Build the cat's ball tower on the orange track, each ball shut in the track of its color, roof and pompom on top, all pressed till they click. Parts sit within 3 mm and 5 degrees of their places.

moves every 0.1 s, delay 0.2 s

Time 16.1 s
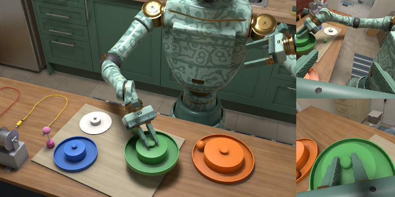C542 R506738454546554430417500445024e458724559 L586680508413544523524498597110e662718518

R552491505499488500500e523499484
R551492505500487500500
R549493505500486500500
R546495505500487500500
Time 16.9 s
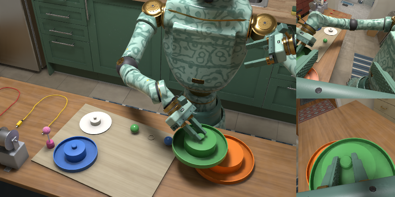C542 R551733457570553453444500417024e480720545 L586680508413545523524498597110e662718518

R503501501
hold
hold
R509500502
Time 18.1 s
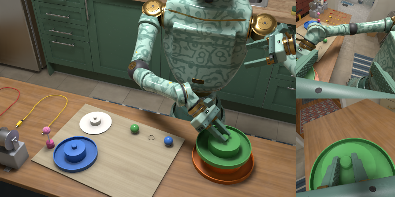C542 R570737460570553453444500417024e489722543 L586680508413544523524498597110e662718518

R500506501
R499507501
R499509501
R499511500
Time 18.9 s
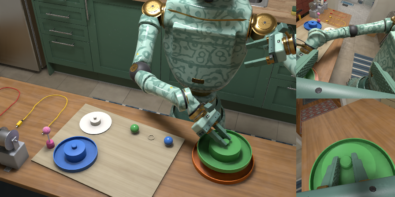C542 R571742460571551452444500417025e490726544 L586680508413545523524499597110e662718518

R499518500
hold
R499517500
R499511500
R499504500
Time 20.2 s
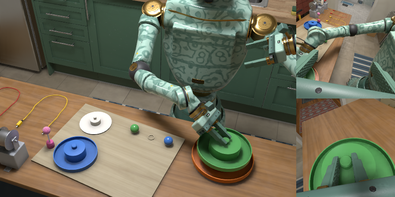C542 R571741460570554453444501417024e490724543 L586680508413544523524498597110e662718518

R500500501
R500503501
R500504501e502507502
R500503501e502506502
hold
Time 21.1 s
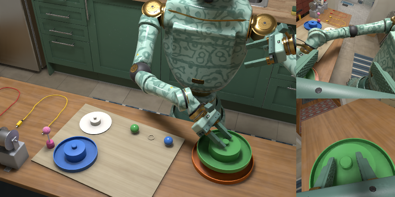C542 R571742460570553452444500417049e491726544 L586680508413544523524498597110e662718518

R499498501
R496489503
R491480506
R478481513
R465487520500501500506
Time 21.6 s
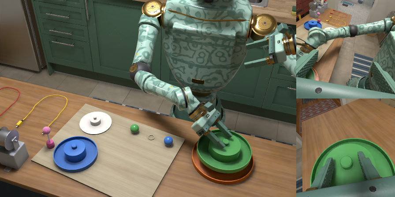C542 R569739461570553452444500417049e488724544 L586680508413544523524498597110e662718518

R456495522501505500500
R454501521502509501500
R454504521502511501500
R453507522502512501500
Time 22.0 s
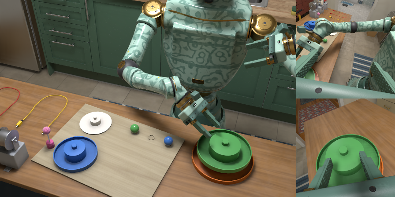C542 R556735468568553450441500420055e475725549 L586680508413544523525498597110e662718518

R452508522502511502500
R453509522502509502500e470506532
R453510522502509501500
R453510522502509501500
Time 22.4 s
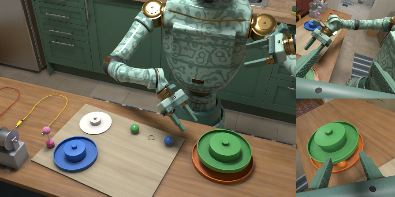C542 R533738478556556440426501432055e455729565 L586680508413544523524498597110e662718518

R453509521502509501500
R453510521502509501500
R453510522502509502500
R453510523501509502500
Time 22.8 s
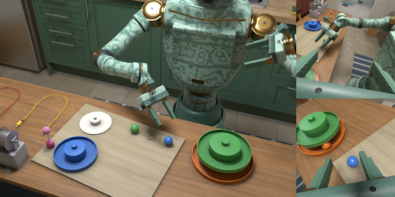C542 R512742487547559434418501443055e444729581 L586680508413544523524498597110e662718518

R454509522501509501500
R457508520502508501500
R466507516501506501500
R477505511501504501500
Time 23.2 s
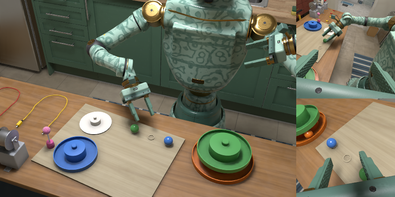C542 R492746497536561429411501455055e435725599 L586680508413544523524498597110e662718518

R489502505
R496500501500501500500
hold
hold
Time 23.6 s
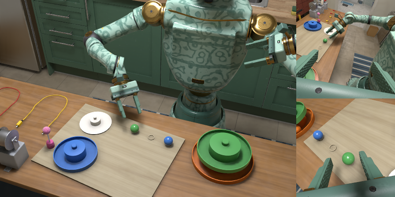C542 R483747501532562428409500459055e434722604 L586680508413544523524498597110e662718518

R503508495
R506517489
R506520488
R505519489
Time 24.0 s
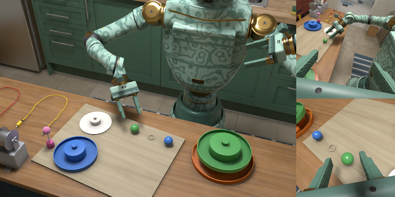C542 R484750499532562428409500460055e435725602 L586680508413545523524498597110e662718518

R504515492
R503512495
R502511496
R501510497
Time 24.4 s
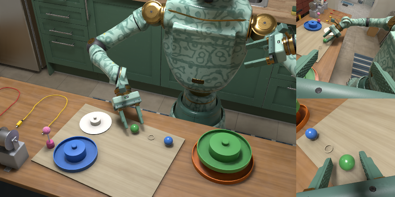C542 R486758495532562428409500460055e438730599 L586680508413545523524498597110e662718518

R501506499
hold
R500500500
R500500500500500500460
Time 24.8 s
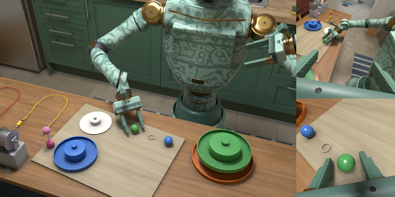C542 R487761493532562428409500459055e439731598 L586680508413545523524498597110e662718518

R500499500500500500460
R500499501500500500460
R500499501500500500490
R500500500500500500490
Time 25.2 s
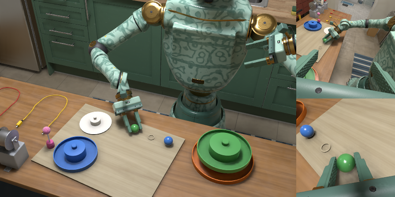C542 R487761493532562428409500459034e439731598 L586680508413544523524498597110e662718518

R500500500500500500490
hold
R500499501
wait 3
R504488499
R510476496
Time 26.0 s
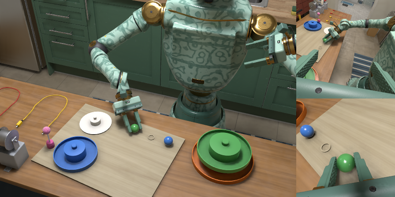C542 R487761493532562428409500459034e439731598 L586680508413544523524498597110e662718518

R523471492
R535473488500497500500
R540478487499491500500
R542483487498486499500
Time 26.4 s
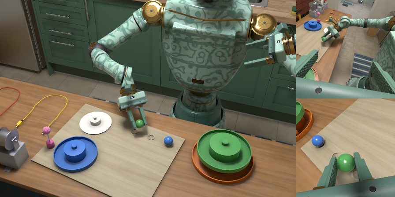C542 R496750490533562429409500458034e441730589 L586680508413545523524498597110e662718518

R545486486498484498500
R548487485499486499500
R551488484499487499500
R551489484499488499500
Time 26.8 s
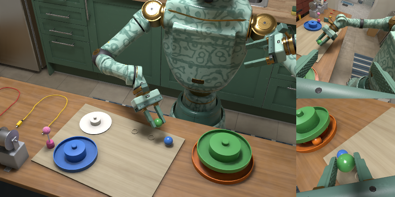C542 R516744483549560436420501440034e449730575 L586680508413545523524498597110e662718518

R550489484498488499500
R550488484498488499500
R549488485499489499500
R546489486499490499500
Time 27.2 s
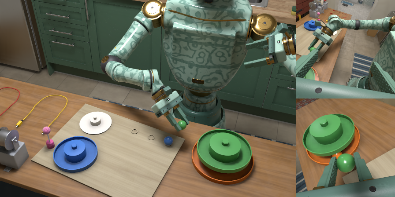C542 R538740476561558446433500426034e461728559 L586680508413545523524498597110e662718518

R535492489499492499500
R523494492499494499500
R512497496499497499500
hold
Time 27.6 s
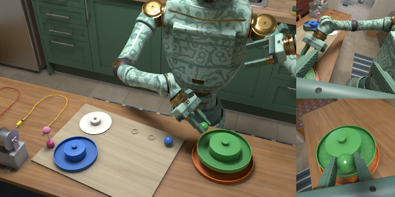C542 R554736471568557454443500418034e473724550 L586680508413545523524498597110e662718518

hold
hold
hold
R500509501
R500518501
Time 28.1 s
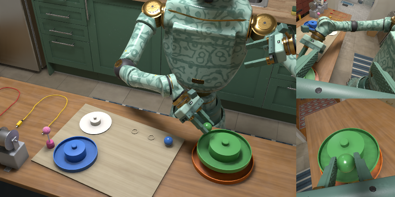C542 R555736470568557454444500417034e474725549 L586680508413544523524498597110e662718518

R500522500
R500521500
R500518500
R500514501
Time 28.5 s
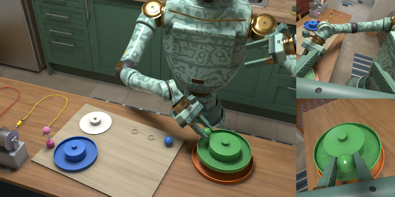C542 R555745470568557454444500417034e475729551 L586680508413544523524498597110e662718518

R500512501
R500510500
R500505500
R500501501500500500513
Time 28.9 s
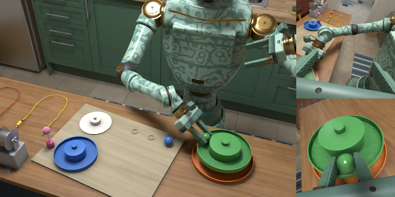C542 R556751470568557454444500417034e475732553 L586680508413544523524498597110e662718518

hold
hold
R500500500
hold
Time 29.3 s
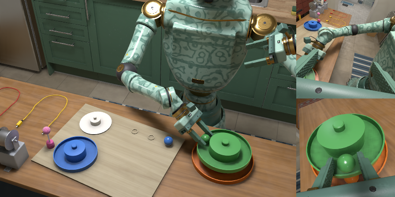C542 R556751470568557454444500417047e475732553 L586680508413544523524498597110e662718518

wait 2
R496488503
R490477505
R474476505
R459481505500501500500
R452487503500505500500
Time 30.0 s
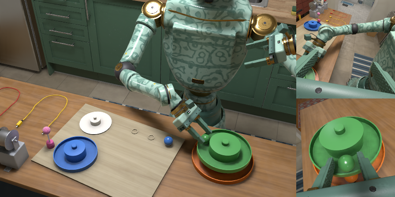C542 R552745472568556454444500417047e470729554 L586680508413544523524498597110e662718518

R452492501499510499500
R450495500499513499500
R447496499499515500500
R445498499500514500500
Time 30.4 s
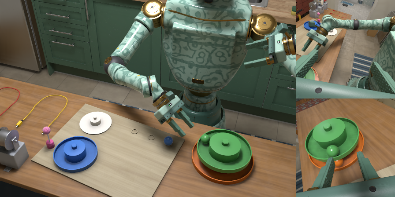C542 R531740472563556446435500424047e457727562 L586680508413544523524498597110e662718518

R445499499500513499500
R445499499499512499500
R446498500499511500500
R445499500500511500500
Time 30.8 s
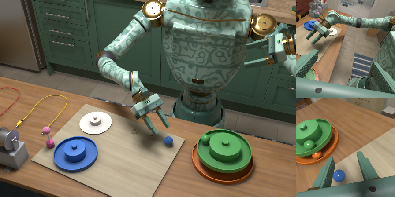C542 R507739472551555434421500439047e448727572 L586680508413544523524498597110e662718518

R445499500500511500500
R445499500499511500500
R445499500499511500500
R445499500499512500500e493499514
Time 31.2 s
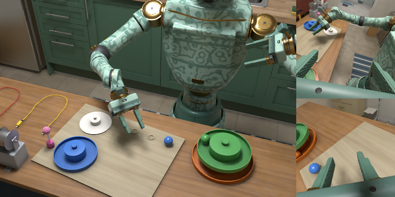C542 R482739471539554426412500453047e442724581 L586680508413544523524498597110e662718518

R446499500499512500500
R446499501500511500500
R445499501500511499500
R445498501499511499500
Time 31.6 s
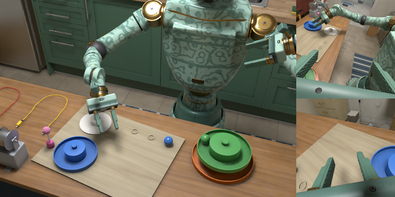C542 R461739471527553420405500467047e439724585 L586680508413544523524498597110e662718518

R450499501499511500500
R460499500499509501500
R473499500500506500500
R486499501500503500500
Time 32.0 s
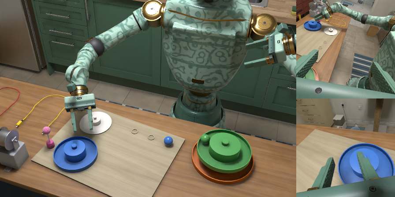C542 R435739471513553416401500485047e437721588 L586680508413545523524498597110e662718518

R496499501
hold
hold
hold
